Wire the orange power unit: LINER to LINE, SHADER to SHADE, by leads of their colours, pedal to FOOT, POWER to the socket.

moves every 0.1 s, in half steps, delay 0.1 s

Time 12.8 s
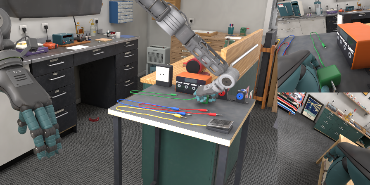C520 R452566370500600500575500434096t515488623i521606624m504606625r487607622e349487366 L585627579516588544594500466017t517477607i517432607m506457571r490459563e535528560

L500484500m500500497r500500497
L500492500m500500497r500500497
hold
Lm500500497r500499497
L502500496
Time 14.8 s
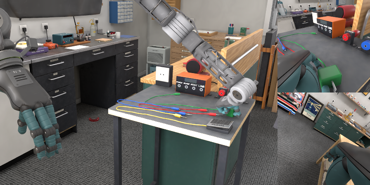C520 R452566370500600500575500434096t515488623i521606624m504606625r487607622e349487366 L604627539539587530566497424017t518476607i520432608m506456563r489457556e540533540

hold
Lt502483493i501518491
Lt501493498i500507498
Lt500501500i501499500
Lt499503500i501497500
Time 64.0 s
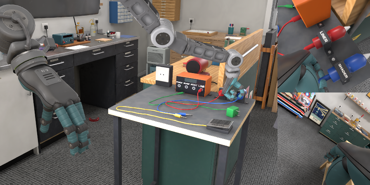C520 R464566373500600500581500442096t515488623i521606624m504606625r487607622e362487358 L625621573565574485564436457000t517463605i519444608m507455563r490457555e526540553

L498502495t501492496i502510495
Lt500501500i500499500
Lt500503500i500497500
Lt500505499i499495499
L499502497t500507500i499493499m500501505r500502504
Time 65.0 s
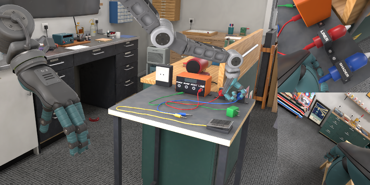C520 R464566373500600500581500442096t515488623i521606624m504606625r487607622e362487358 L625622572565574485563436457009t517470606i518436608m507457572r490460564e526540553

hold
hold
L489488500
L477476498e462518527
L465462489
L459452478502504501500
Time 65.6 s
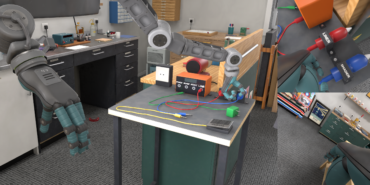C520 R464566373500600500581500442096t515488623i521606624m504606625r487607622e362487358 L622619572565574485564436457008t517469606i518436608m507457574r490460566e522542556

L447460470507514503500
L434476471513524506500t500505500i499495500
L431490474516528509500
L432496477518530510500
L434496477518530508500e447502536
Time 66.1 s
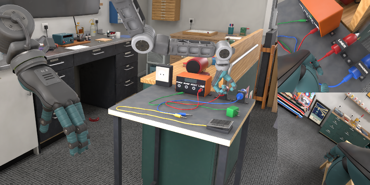C520 R464566373500600500581500442096t515488623i521606624m504606625r487607622e362487358 L608611565560578482559442443013t517473606i517432608m507457574r490460566e505548563

L431498478516530507500
L431498478516530509500
L434498477518532510500
L434498477518532508500
L434500477516530507500
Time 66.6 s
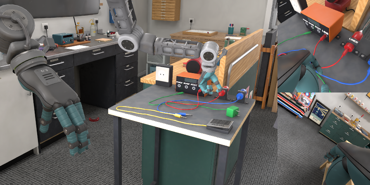C520 R464566373500600500581500442096t515488623i521606624m504606625r487607622e362487358 L589610559548586481543458420015t517474606i517431608m507457574r490460566e491548572

L432502477516530509500e464482532
L432502477518530510500e470478533
L433506479518530508500
L434510477518530508500
L434512477516530509500
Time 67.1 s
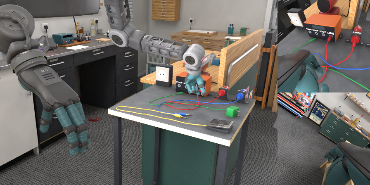C520 R464566373500600500581500442096t515488623i521606624m504606625r487607622e362487358 L571611553536592483521475406015t517474606i517431608m507457574r490460566e481543580

L434510477516530507500
L432512477518530508500e488480523
L432514475518530508500
L436512476516530509500
L439512480516528509500
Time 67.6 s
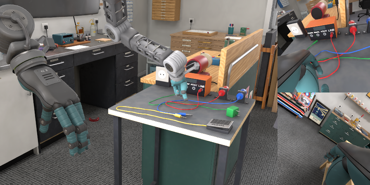C520 R464566373500600500581500442096t515488623i521606624m504606625r487607622e362487358 L553614547525596491495491400015t517474606i517431608m507457574r490460566e477539585

L450510485513522506500
L466506487509516504500
L484502493
L495500498
hold
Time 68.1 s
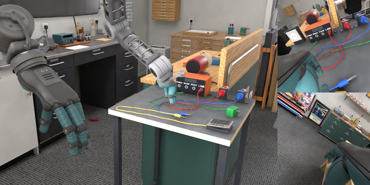C520 R464566373500600500581500442096t515488623i521606624m504606625r487607622e362487358 L541616543519598496478501403015t517474606i517431608m507457574r490460566e475537587

hold
L512514497i500501500
L526528492t500496499i501505498m500500499r500500499e522516484
L536540487500502500500t500499500i500501500m499500500r500499500
L538544488t500495498i501505498m500500499r500500499
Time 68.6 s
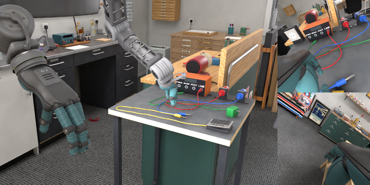C520 R464566373500600500581500442096t515488623i521606624m504606625r487607622e362487358 L543618543519598496478500402015t517474606i517432608m507457574r490460566e477539585

L526542492t500500501i500499501m500500501r500500501
L513536495t500501501
L504530500
L500526500
L496526498502500501500t500498503i500505500
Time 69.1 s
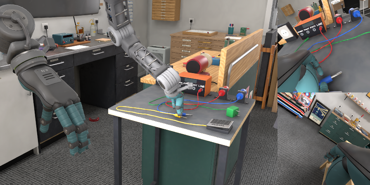C520 R464566373500600500581500442096t515488623i521606624m504606625r487607622e362487358 L550628541519598496477500403009t517469604i518433608m506457574r490460566e480543579

L493524497t501499504
Li501505500
Lt501501504i501505500
Lt500501505i500505500
Lt500501505i501505500
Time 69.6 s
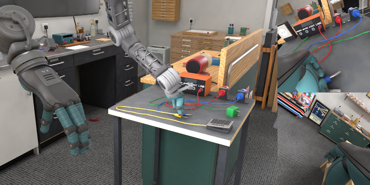C520 R464567373500600500581500442096t515488623i521606624m504606625r487607622e362487358 L551628540519598495477499403000t518463602i518440608m506457574r490460566e480544579

Lt500501505i500501499
Lt499501505i500501499
Lt499501506
hold
hold
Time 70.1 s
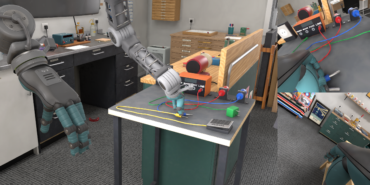C520 R464566373500600500581500442096t515488623i521606624m504606625r487607622e362487358 L551629540519598496477500403000t519459600i518440609m506457574r490460566e480544579

Lt499503506
Lt499502504i501508496m500500499r500500499
Lt501491498i504519488m500500497r500500497
Lt503482490i507527478
Lt502481490i507527477m500500497r500500497
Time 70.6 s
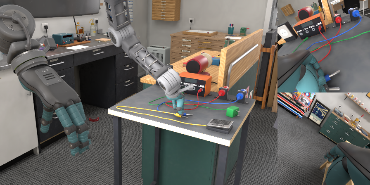C520 R464566373500600500581500442096t515488623i521606624m504606625r487607622e362487358 L551629541519598496477501403000t519456599i518441608m506457573r490460565e480544579

L492512499t502484494i506525479m500500497r500500497
L494498499t501490501i505522482m500500497r500500497
L494490499t502491501i506522481m500500497r500500497
L495480498t502490500i506523480m500500497r500499497e504492511
L500470500t498507511i501505497m500500497
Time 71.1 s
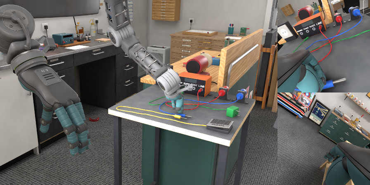C520 R464566373500600500581500442096t515488623i521606624m504606625r487607622e362487358 L549629541518598496477501403000t520443592i520452606m507457568r490460560e480544579

L502468501t498509512i500502498m500499499r500499500
L500476500t498507510i501505496m500499502r500500502
Lt500500506i503513489
Lt500501506i503512490m500500501r500500501
Lt498511511i500501498m500500501r500500501
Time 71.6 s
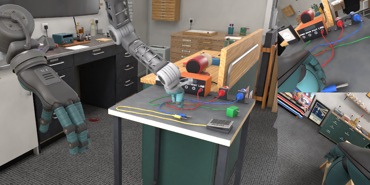C520 R464566373500600500581500442096t515488623i521606624m504606625r487607622e362487358 L550622540519598497477501403000t520443594i520451608m507456568r490459560e481542582

R500500500 L500500500t498513512i500499499m500501503r500500502
Lt499507509i501506495m499500500r499500500
Lt499502506i502511491m500500497r500500497
Lt498506508i500506495m500500497
Lt497511510i499500498m500500497r500499497
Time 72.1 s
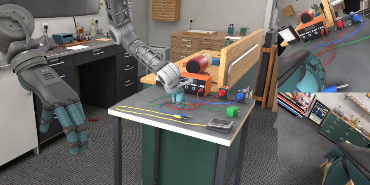C520 R464566373500600500581500442096t515488623i521606624m504606625r487607622e362487358 L550622540519598497477501403000t521445595i521450609m506456568r490459560e481542582

Lt498511511i500500499m500500499r500499500
Lm500500503r500500503
Li500501498m500500505r500501505
Lm500500505r500501504
Lm500500504r500501503
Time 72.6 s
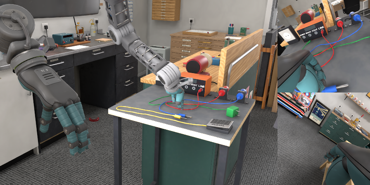C520 R464566373500600500581500442096t515488623i521606624m504606625r487607622e362487358 L550622541519598497477501403000t519446596i519449610m506456569r490459562e481542582

hold
Lr500500502
Lr500500501
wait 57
L499502497500504500500t499510509
L499502497500508500500t498513510i500499498m500500501r500500501
L497502497500512500500t499516510i500496498m500500502
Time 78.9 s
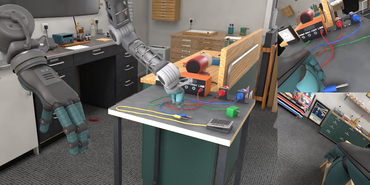C520 R464566373500600500581500442096t515488623i521606624m504606625r487607622e362487358 L549623540519598496475501403000t519446597i519448610m507457572r490460565e481542582

L498504495500512500500t499517510i500495498r500500501
L498504495500512500500t499514508
L500502496500510500500
L500502496500510500500
L500504496500512500500
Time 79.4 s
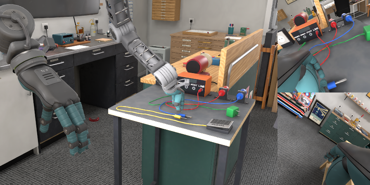C520 R464566373500600500581500442096t515488623i521606624m504606625r487607622e362487358 L549623539518598495466501406000t518463606i519443608m507457574r490460566e481540583

L498504495500512500500
L497502497500510500500
L500502496498510499500
L499504497500510500500
L499502497500506500500
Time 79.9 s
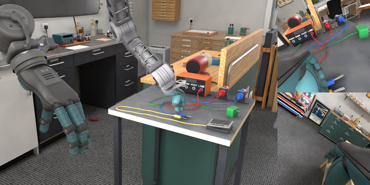C520 R464566373500600500581500442096t515488623i521606624m504606625r487607622e362487358 L549624538518598493456501410000t518463606i519443608m507457574r490460566e482539585

hold
hold
hold
L500510500
L500518500
L500522500
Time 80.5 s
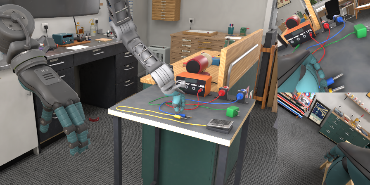C520 R464566373500600500581500442096t515488623i521606624m504606625r487607622e362487358 L549625538518598492455501411000t518463606i519443608m507457574r490460566e482539585

L502520501e506504496
L503512508
L507510518
L510510526
L511510529t500499503i500502499
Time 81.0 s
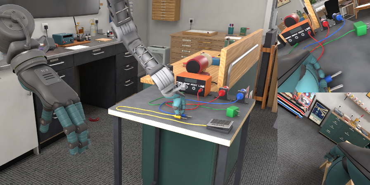C520 R464566373500600500581500442096t515488623i521606624m504606625r487607622e362487358 L550628538518598492454501411000t518464604i519442609m507457574r490460566e483539585

L508508526
L506506520t499504501i499496498
L503504512t499509500i499492498
Lt499510500i499491499
Lt499506499i499496500
